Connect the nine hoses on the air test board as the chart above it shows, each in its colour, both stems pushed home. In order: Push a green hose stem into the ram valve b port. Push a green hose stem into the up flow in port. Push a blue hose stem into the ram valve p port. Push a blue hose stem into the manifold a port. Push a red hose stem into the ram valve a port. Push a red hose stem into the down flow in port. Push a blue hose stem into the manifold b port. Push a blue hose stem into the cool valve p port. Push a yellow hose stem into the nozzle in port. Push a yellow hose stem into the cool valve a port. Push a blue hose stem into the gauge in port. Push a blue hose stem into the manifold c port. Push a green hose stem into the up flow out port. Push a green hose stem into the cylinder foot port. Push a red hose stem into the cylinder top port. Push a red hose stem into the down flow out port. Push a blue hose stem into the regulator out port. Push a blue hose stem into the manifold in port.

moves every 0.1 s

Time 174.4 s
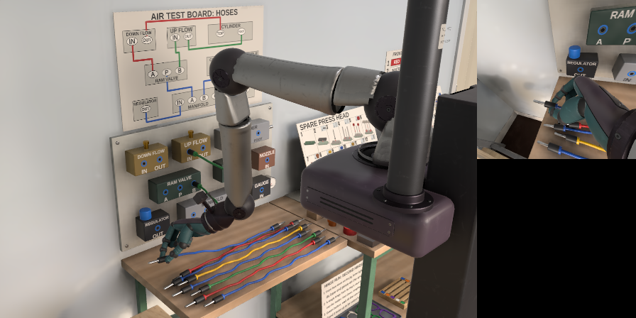C520 R455664524447572455435500576003t516534624i517558626m507545563r490543556l478542551e499544514

R499439475490497512500t501513496i501487495e509460504
R506437481488497513500t502516495i502485494e514460510
R515437490487496515500t502518494i502482493e520465518
R522442500485496516500t502521493i503480492e524473525
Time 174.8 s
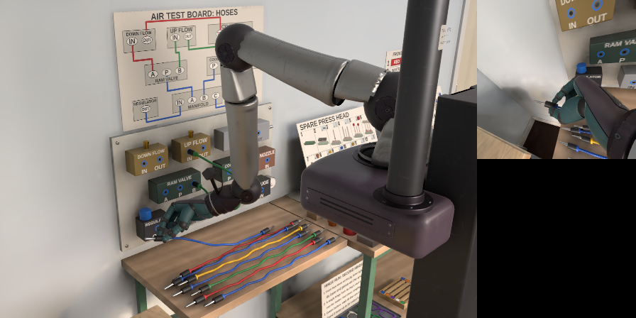C520 R456645518440559446433500574003t516534624i516557625m507545563r490543556l478542551e502532515

R525453513485496516500t503523491i504478490
R525468523486497515500t503525490i505476489
R520486524490501512500
R514502518495506508500
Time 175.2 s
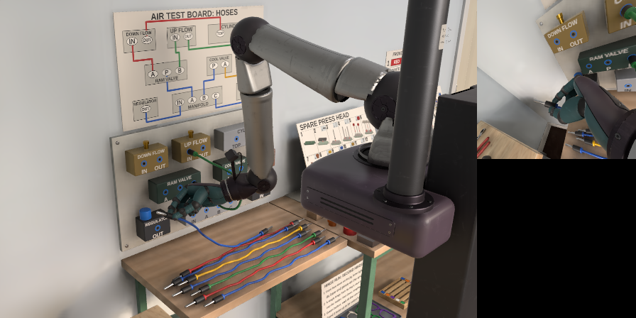C520 R462635523434543438431500573002t516534624i516557625m507545562r490543556l478542551e510529525

R509511507501512504500t502521492i504479491
R507515498506518500500t501513496i502486495
R506515494508522497500t501511496i502489496
R505513493510524495500
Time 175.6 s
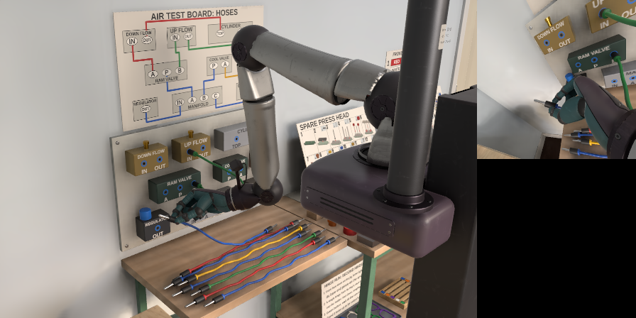C520 R464639525423544453446495584003t516534624i516558626m507545562r490543556l478542551e511534527

R505511494510524494500t501512496i502487495e487505486
R505508496510525493500e486503484
R505506498509525492500e486502482
R504504499509525492500t502516495i503485495
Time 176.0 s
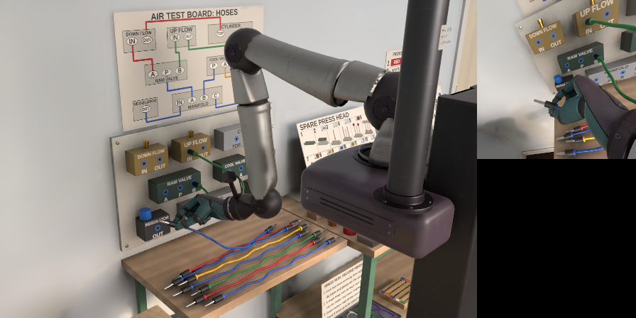C520 R464642525418553479469489594003t516534624i516557625m507545562r490543556l478542551e507535523

R504502501508525491500t502518494i503483493e485497478
R505500503507525491500t502516495i503485494e485493477
R505498506507525491500t502517494i503482493
R505497507507525490500t502520493i503480492
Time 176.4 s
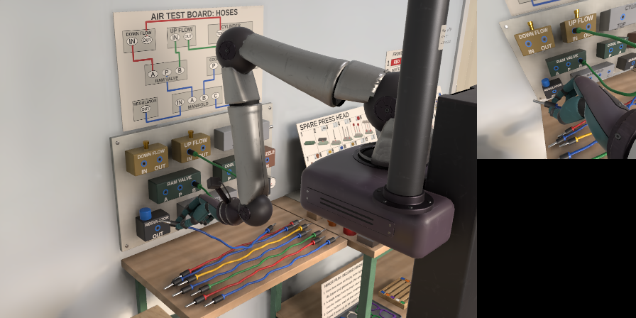C520 R465642527421561505493483598002t516534624i518557626m507545562r490543556l478542551e503533516

R505495510506525490500t502523491i503478490
R505494511505525490500t503525490i504476489
R505493512504525489500t502521492i504479491
R505492513504525489500t503523491i505477490
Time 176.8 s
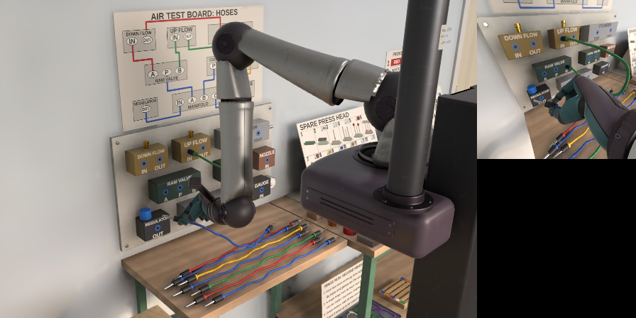C520 R467641532433568528516477596002t516534624i516557625m507545562r490543556l478542551e501531513

R505492515503525488500t503525490i505476489
R506492516503525488500
R506491517502525488500t502522491i504478490
R507491517501525489500t503520493i504480492
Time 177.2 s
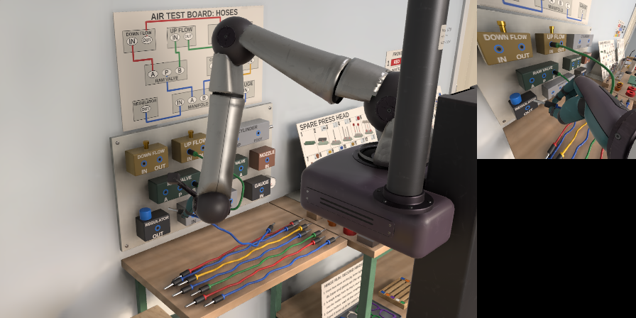C520 R469639537451574546537470588002t516535624i517557626m507545562r490543556l478542551e501528511

R507490518500525489500t502517494i503483493
R508491519499525489500t501510497i498488496
R508491520499524488500t500505499i497495498
R508491520498524488500t502508498i500492497
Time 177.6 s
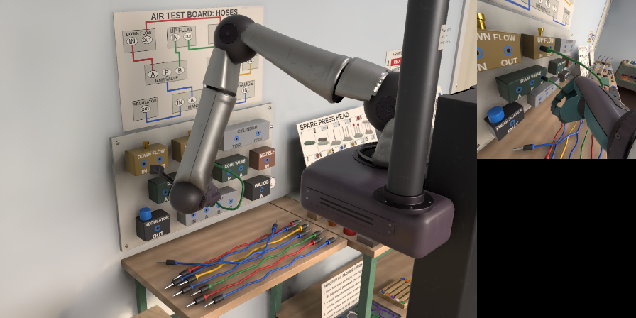C520 R471637544474579555555465576000t514540623i517550624m507545562r490543556l478542551e502527512

R507491521498523489500t501500502i500501502m499498512r500497510l501497509
R505492521498522490500t501501502
R501493521498517492500t501502501i500500501
R497495520498512495500t502505498i501494498l500500502
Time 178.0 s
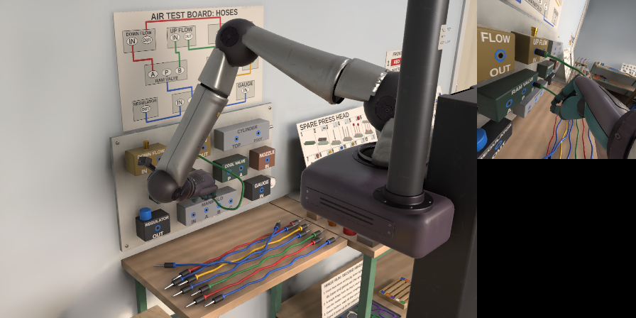C520 R473634550495582557566460563000t514540625i517552626m506543574r490540566l479539560e503529515

R495497516499507497500t503515494i503484493m500501498r500500498l500501498
Rt502513495i502486494m501500497r500500497l501500497
R499499504t501505499i499496499m501500497r500500497l501500497
Rt501504499m500500497r500500497l501500497
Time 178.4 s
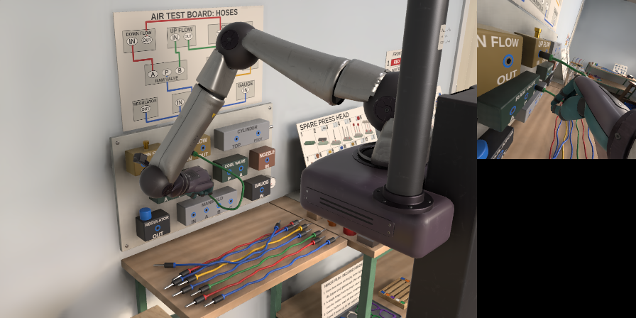C520 R472634553499582557568459561000t513541624i517551626m507543571r490540563l479539557e503531516

Rt502503499m500500497r500500497
Rm500500497r500501498l500501498
Ri501498499
Rt502504499m500500501r500501501l500501501
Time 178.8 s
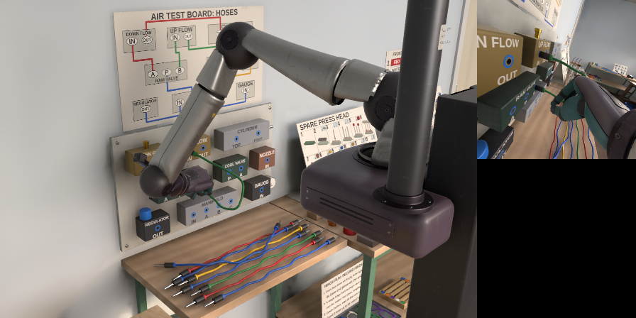C520 R472634553499582557568459561000t513539624i518549625m507543568r490541560l479540555e503531516

Rt502504499i500500499l500500502
Rt501503499i499501500m500500503r500500503
Rl500499502
Rm500500502
Ri500501500r500500501
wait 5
Ri500502500
hold
hold
Ri500502500
hold
hold
Ri500502500
hold
hold
Ri500502500
hold
Rt501503498
hold
hold
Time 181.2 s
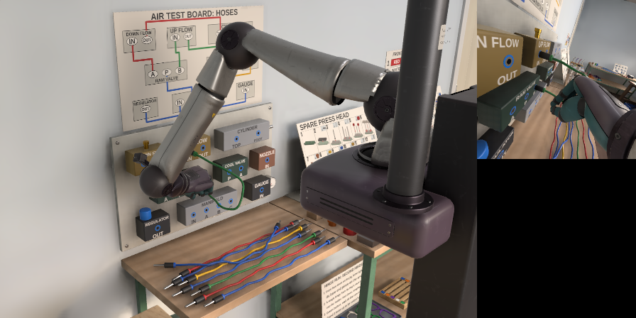C520 R472634553499582557568459561000t513538624i518549625m506543572r490541564l479539558e503531516

R500503498499498501500t501505499i501500500m500500499r500500499l500500499
R497507496499495503500t501502499i500503500l500501500
R492514493498489505500t501495500i499511501m500500501r500500501l500500501
R488521490498484508500t501489500i499517502m500500503l500500502
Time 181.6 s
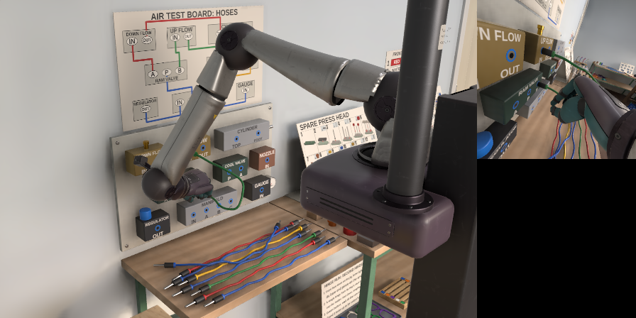C520 R470637552493583556565462565000t514536623i518554626m506543572r490541564l479539558e503531516

R486526488496480510500i498515500r500500502
R487530487495478511500i498509500r500500502l500500501
R488531488494477511500t500498500i498502499
R489532489494476511500t500501501
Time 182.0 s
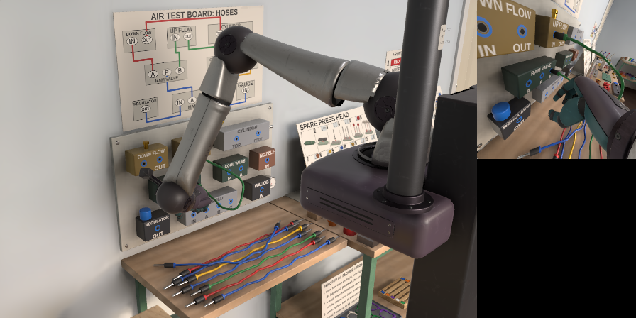C520 R464646548472583548552472580012t514528624i516565626m507543574r491541566l478539559e502533515

R491532490493476510500t501501501
R492532491492476510500
R493531493492476509500t501501500
R494532494491476509500
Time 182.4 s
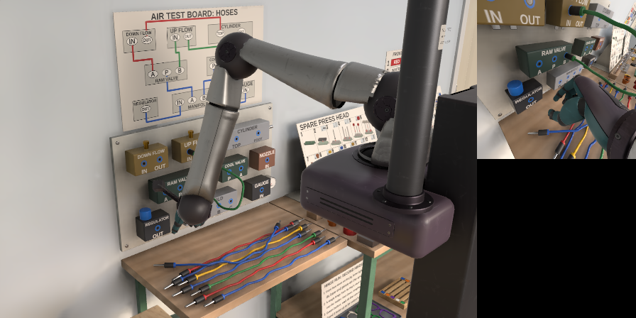C520 R461656545453583532532483593010t515529624i516565625m507543574r491541566l478539559e502536517

R495531495491476508500
R495531495490477508500e513520521
R495532495490478507500
R495533495491480506500
